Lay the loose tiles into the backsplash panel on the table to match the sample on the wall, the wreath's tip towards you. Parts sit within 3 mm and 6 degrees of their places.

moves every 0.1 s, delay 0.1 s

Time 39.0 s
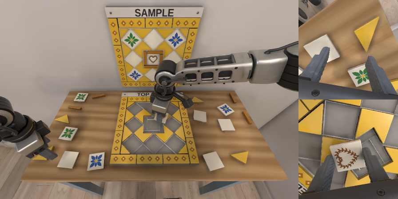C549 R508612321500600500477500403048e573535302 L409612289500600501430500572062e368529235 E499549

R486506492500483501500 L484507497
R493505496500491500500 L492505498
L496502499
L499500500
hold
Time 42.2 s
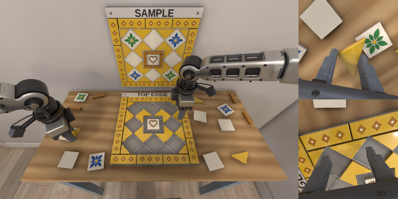C549 R537611331500600500498500400059e595532292 L433611306500600500451500587035e380527271 E499549

R560500524 L554500534500514500500
R561500524500501500500 L554500534501514500500e546500545
R561500524500502500500 L554500534501513499500
R560500523 L553500534501513499500
R560501523 L553501534500514500500
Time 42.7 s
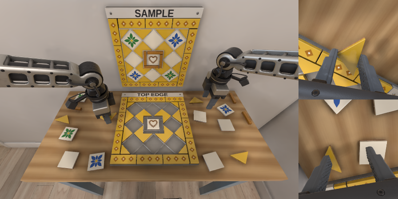C549 R570611344499600500495500400059e605532284 L462611325500600500474500597035e406530295 E499549

R561501524500501499500 L553501535500514500500
R556503522 L550502532501512500500
R548506519 L542504527501510500500
R536507514501500500500 L531506520501508499500
R523507509 L520506514501505499500
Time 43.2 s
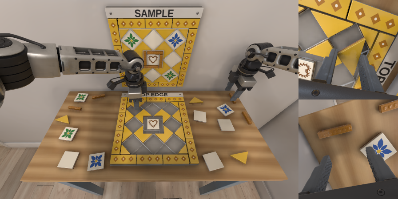C549 R600613355500600499494499400059e602537286 L489613341500600499496501600035e433535303 E499549

R512505505 L510505507501503500500
R504502503 L503502503
hold
hold
hold
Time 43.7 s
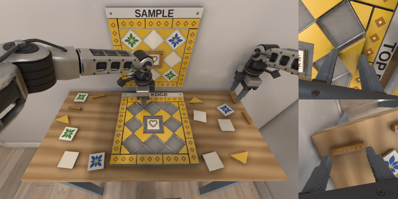C549 R604615357500600500494500400059e600538288 L493614344500600500500500600035e437537303 E499549

R501506500500500500518 L500504500500499500500
R502512500 L500507500
R501513501 L500508500500499500500
R500510501 L499506500
R500507500 L499505500
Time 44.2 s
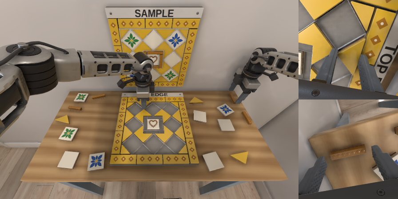C549 R605619357499600500494500400077e598541289 L493617344500600500499500600035e438538303 E499549

R500505500 L500503500
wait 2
L500500500
hold
R500500500500499500460 L500500500500500500540
R500500500500499500460
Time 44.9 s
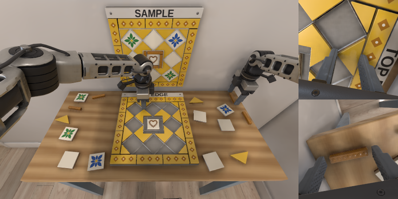C549 R605621357500600500494500400077e597542289 L492618344500600500499500600035e438539303 E499549

R500500500500500500460
hold
hold
R500500500500500500460
R500500500500500500490
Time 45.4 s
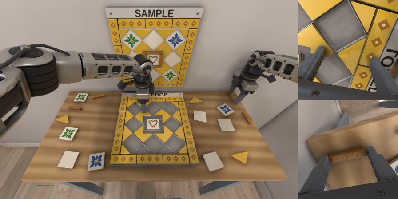C549 R605621357500600500495500400063e597542289 L492618344500600500499500600075e438539303 E499549

R500500500500500500490
R500498500500500500490 L500499500
R498491499 L498493500
R495483497 L495487501
R483480492 L485486503
R469482487 L474488505499501500500
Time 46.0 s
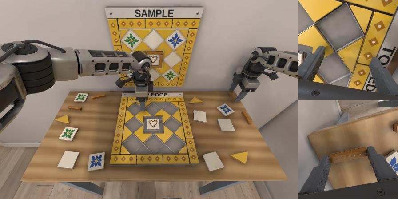C549 R601615355500600500495500400063e602537286 L489614344500600501499499600075e434536303 E499549

R456488481499499500500 L462492507499502500500
R448493477e509486492 L454495508500502500500
R444497475500499500500 L451498508
R443499474500499500500 L451499508500502500500
R443500474 L452500508
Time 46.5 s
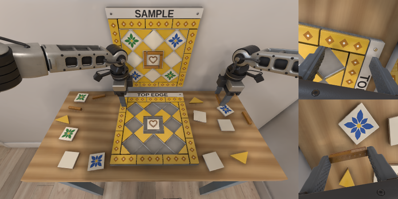C549 R574611343500600501496501400063e606532283 L465611349500600500502500600075e417534300 E499549

R443500475499499501500 L452500509500502500500
R443500475 L452501509
R444500475500499500500 L452501509500502500500
R444500475500499500500 L451500509
R444500475e474501519 L451500508500502501500
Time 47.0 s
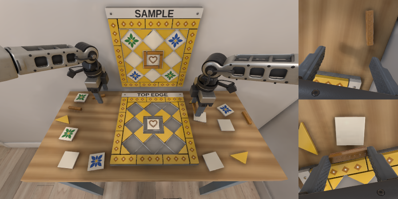C549 R546611331500600500498500400063e601532288 L442611353501600500506500600075e407534295 E499549

R444501475500499500500e469500520 L452501508e488498493
R445501476 L453502508500501500500
R451502478 L458504508500502500500
R460504482 L465507506
R473504488500499501500 L477507504
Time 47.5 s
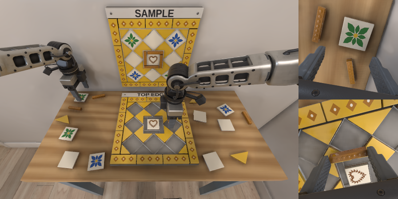C549 R515612318501600500499500400063e581534300 L415613358500600500509500600075e401535291 E499549

R484504493 L487506503
R493502497 L494503501
hold
R500500500 L500500500
hold
hold
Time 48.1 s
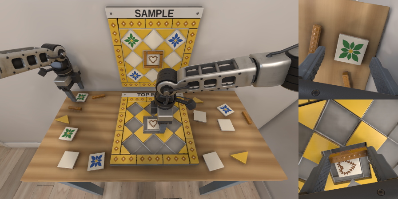C549 R511613316500600500500500400063e578536301 L412615358500600500509500600075e401537291 E499549

hold
R501504500 L501506501500501500500
R501509501 L501513501
R500510501 L501515501
R500508500 L500513500
R500505500 L500508500
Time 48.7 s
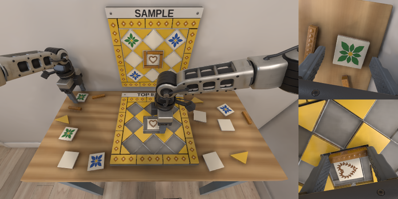C549 R511617316500600500500500400063e577538301 L412620359500600500510500600075e403540292 E499549

R500503500 L500505500
L500502500
L500501500
R500500500
hold
R500500500500500500510 L500500500500500500460
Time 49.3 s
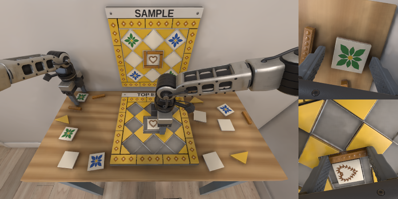C549 R511618316500600500500500400063e577538301 L412622359500600500510500600075e404541292 E499549

R500500500500500500508 L500500500500500500460
L500500500500500500460
L500500500500500500490
R500499500 L500498500500500500490
R502494500 L502490499500500500490
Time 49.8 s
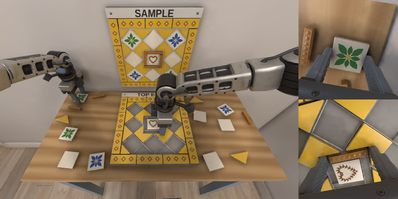C549 R511618316500600500500500400071e577538301 L412622359500600500510500600054e404541292 E499549

R506488500 L506480498500502500500
R518486501 L518478495500505500500
R531488501 L531481491500509500500
R544491502 L545487487500513500500
R553495502499501500500e543488477 L553492485500515500500
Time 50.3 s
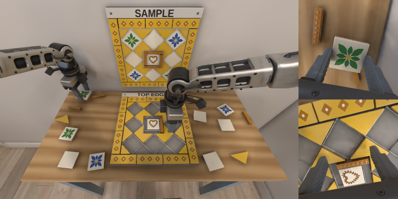C549 R524611317500600501500501400071e590534296 L425612355500600500523500597054e400534291 E499549

R557498502 L557496484500516500500
R557500502 L558499484499516500500
R557500502 L558500484500516500500e520496512
R557500503 L558500484500516499500
R557501502500501499500 L557500484500516499500
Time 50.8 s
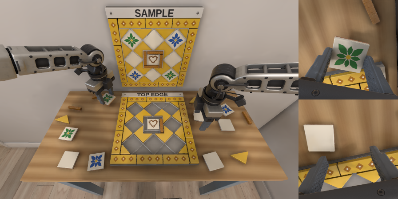C549 R555611318499600500499500400071e610530279 L456611346500600500551500586054e409532296 E499549

R555503502 L556502484499516500500
R549505502 L550504486500514500500
R541507502 L541506489500511499500
R528507501 L528506492500508499500
R516506501 L516505496500505500500
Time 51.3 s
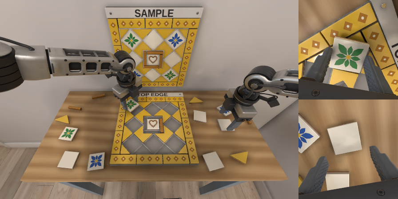C549 R579614318500600500498500400071e619530265 L480613339500600500570500572054e423535301 E499549

R507503501 L507503498
hold
L500500500
hold
R500501500
R500507500 L500503500
R500513500 L500507500
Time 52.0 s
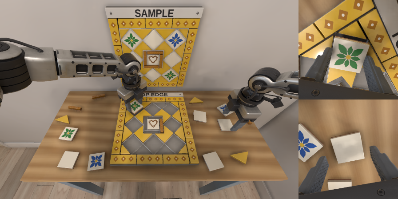C549 R581615318500600500498500400071e619531265 L482614338500600500571500571054e425536302 E499549

R500515500 L500508500
R500513500e498501504 L500506500
R500509499 L500505500
R500504500
R500502500 L500501500
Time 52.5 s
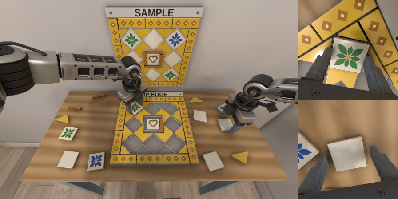C549 R581621318500600500498500400071e618532267 L482617338500600500571500571054e426537301 E499549

hold
hold
R500500500500501500460 L500500500500500500523
R500500500500501500460
R500500500500500500460
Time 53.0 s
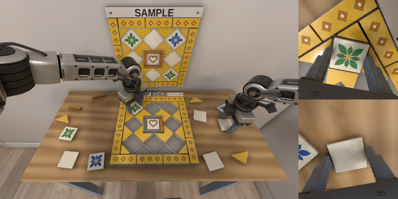C549 R581621318500600500497500400054e618532267 L482618338500600500571500571054e426537302 E499549

R500500500500500500490
R500500500500500500490
R500500500500500500490
R500498500 L500499500
R498490500 L498493500500501500500
R494480500500502500500 L495487502500502500500
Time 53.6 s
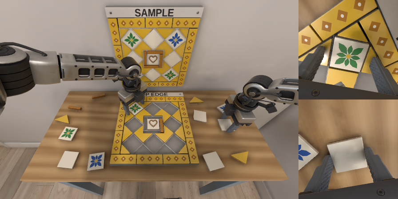C549 R581621318500600500497500400054e619532266 L482617338500600500571500570077e425537301 E499549

R482478500500507500500 L485486507500504500500
R469481500500512500500 L474488512500507500500
R455486500500517500500 L462492517500511500500
R446492499500520500500e480498530 L454495520500513500500
R442497499500521500500 L451498522500513500500
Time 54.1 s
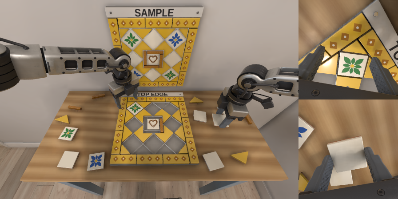C549 R568611318500600500480500402054e616530271 L472611343500600500578500562077e418534300 E499549

R442499499500522500500 L451500522500514500500
R443501498500522501500 L451501522500514500500
R444502499500522501500 L453502522500514500500
R450503500500520500500 L459505519500512500500
R459505499500516500500e468504521 L465507515500510501500
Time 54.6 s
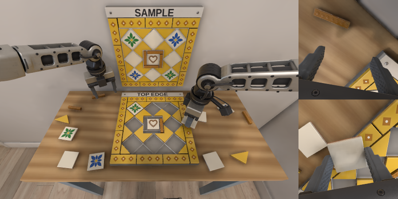C549 R534611318500600500440500420054e595534292 L443611357501600500593500538077e410536296 E499549

R472506499500511501500e477505513 L476507510500507501500
R484505500500507500500e486505507 L487506506501504500500
R493503500e494503503 L495503503501502500500
R498501500e498501501 L498501501
Re500500500
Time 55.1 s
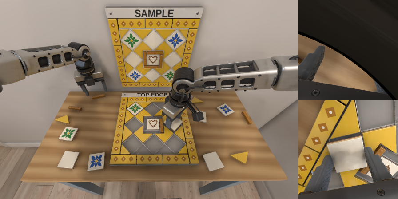C549 R523614318500600500429500430054e588536296 L434615361500600500596500529077e410538296 E499549

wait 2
L500500500
R500502500 L500503500
R500505500 L500508501500501500500
R501507500 L500512501500502500500
R501507501 L500512501
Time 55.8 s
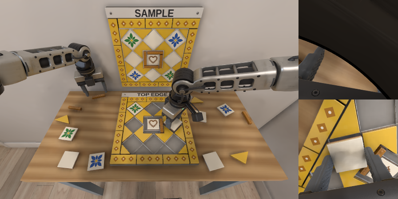C549 R523615318500600500429500429054e587537296 L434617361500600500596500528077e411539296 E499549

R500506501 L500509500
R500504500 L500506500
R500502500 L500503500
hold
L500500500
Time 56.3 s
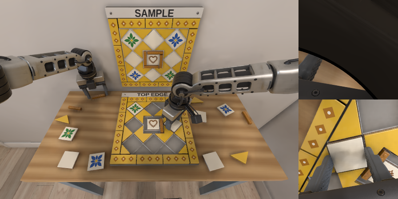C549 R523618318500600500429500429054e587538296 L434621361500600500596500528077e412541296 E499549

hold
hold
R500500500500500500510 L500500500500500500460
R500500500500500500508 L500500500500500500460
L500500500500500500460
L500500500500500500490
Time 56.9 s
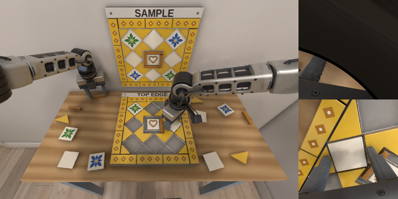C549 R523618318500600500429500429062e587538296 L434621361500600500596500528063e412541296 E499549

R501496500 L501495499500499500490
R503490500500501500500 L502486498500499500490
R511486501501503500500 L508481495500495500500
R525486503500507500500 L518481488500489500500
R540490505500510500500 L528485481499483500500e493484498
R551493506500513500500 L537490476499478500500
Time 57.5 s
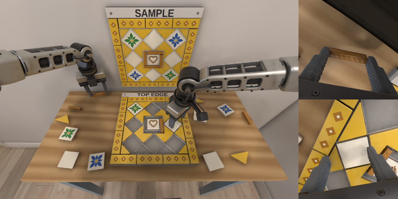C549 R531612319500600500424500435062e596534291 L439613357500600501592500539063e408535295 E499549

R557497506500515500500 L541495473500475500500
R558499506500516500500 L542499472500474500500
R558500507500516500500 L542500472500474499500
R558501507500515500500e524495471 L543500472500474499500
R558501507500515500500e521494472 L542500472499474500500
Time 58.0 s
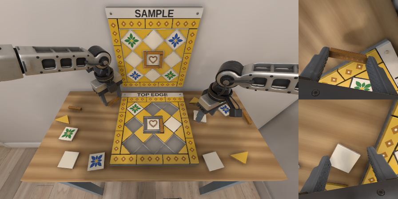C549 R562611322500600500409500459062e614532274 L461611342500600501565500576063e411532297 E499549

R559500507500515500500 L542500472499474500500
R559500507500516500500 L542501471500474500500
R558501507500516499500 L542500472500474500500
R554503506500514499500 L539502474500476500500
R546505505500512500500 L533504478500479499500
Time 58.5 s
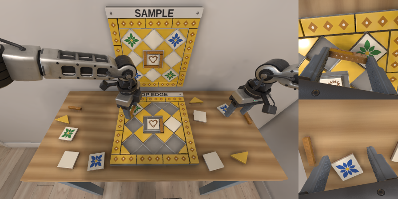C549 R594611326500600500401500487062e621531263 L484611327500600500522500598063e423533301 E499549

R535507504500509500500 L525504483500484499500
R522507503500506499500 L516504489500490500500
R511505502500503499500 L509503494500494500500
R504502501
hold
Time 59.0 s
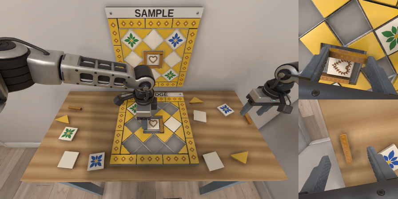C549 R608614327500600500400500500062e621532261 L494613320500600500501500600063e428535302 E499549

hold
R500506500500500500463 L499504500
R501512500 L499509500500501500500e504501501
R501513500e498501505 L500510501e503502500
R500511500 L500507501
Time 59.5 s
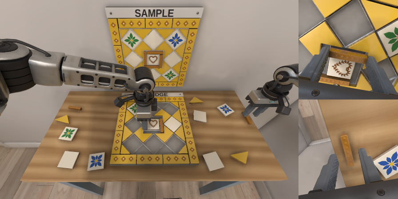C549 R608617327500600500400500500025e620533263 L494615320500600500501500600063e429535302 E499549

R500507501 L500505500
R500505500 L500504500
hold
hold
hold
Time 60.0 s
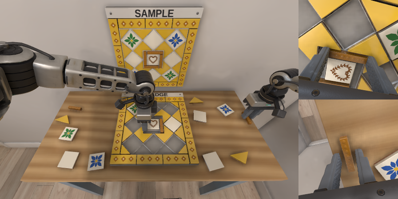C549 R608621327500600500400500500025e620533264 L494618320500600500501500600063e429537302 E499549

R500500500500500500475 L500500499500500500510
L500500499500500500508
hold
hold
R499495500500499500500 L499497501
R497486500500498500500 L497491501
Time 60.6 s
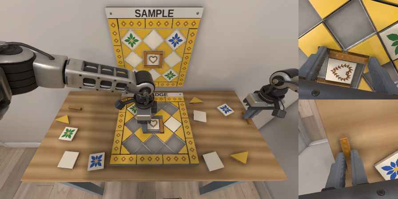C549 R608621327500600500400500500011e620533263 L494618320500600500501500600071e429537302 E499549

R488480500500495500500 L490487501500501500500
R474481499500489500500 L477486502500502500500
R459485499500482500500 L463490503500503500500
R446490500500477500500 L453494504500503500500
R439495499500474500500 L447497504499504500500
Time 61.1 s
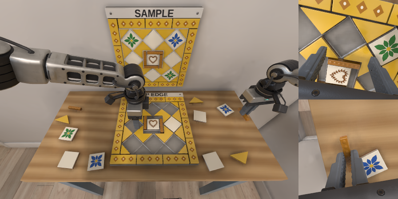C549 R597612327500600500401500483011e620531264 L484612321500600500504500600071e419533300 E499549

R437498499500473500500e484498527 L445499504499505500500
R437500499499473500500 L445500504500504500500
R438500499499473500500 L446500504500504501500e464493476
R438500498500473501500 L446500505500504501500e469493476
R438500498500473501500 L446500505500505500500e470494474
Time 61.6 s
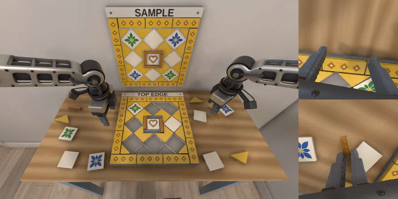C549 R564610327501600500422500437011e611531278 L455611323500600500512500599071e397529289 E499549

R437500499500473501500 L446500504500504500500
R437500500500474500500 L446500504500504500500
R438500499500474500500 L446500505500504501500
R438501499500473500500 L445502505500505501500
R443502499500475501500 L449504504500504500500
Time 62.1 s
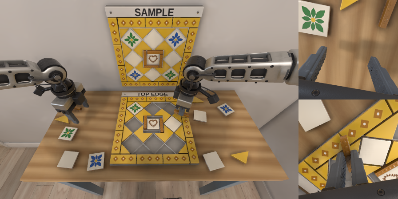C549 R526610326501600499468500405011e585534298 L422611326500600500520500598071e381528272 E499549

R451503499500479501500e458503515 L457506504500503500500
R463504499501484501500 L468506503500503501500
R476504499501490501500 L479507501
R488503500500495500500 L489505500500501500500
R495501501500498500500 L496502501
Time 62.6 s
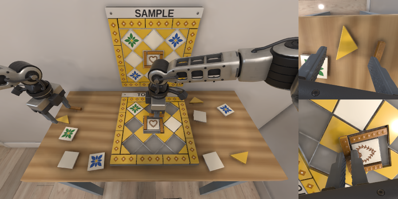C549 R505613326500600500499500400011e569536303 L404614328500600500525500597071e378530267 E499549

hold
L501500500
hold
R501502500 L500504500500500500480
R501506500 L501510500
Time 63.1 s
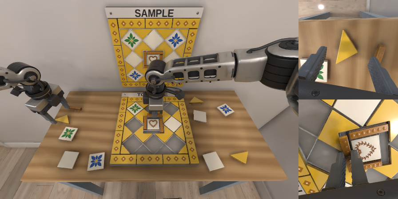C549 R504613326500600500500500400011e569536303 L403615328500600500526500597071e378530267 E499549

R501509500 L501514500
R501509500 L501513501
R500507500 L501510501
R500505500 L500507500
L499504500
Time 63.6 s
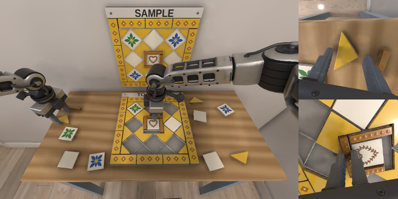C549 R504617326500600500500500400011e568538303 L404621328500600500526500597051e379532269 E499549

hold
R500500500
hold
hold
R500500500500500500540 L501500500500500500460
R500500500500500500540 L500500500500500500460
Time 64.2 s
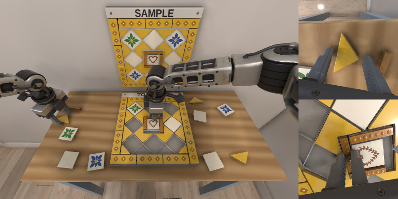C549 R504618326500600500500500400019e569538303 L404622328500600500526500597036e379532269 E499549

R500500500500500500540 L500500500500500500463
R500500500500500500518
hold
hold
R501496500 L501494499
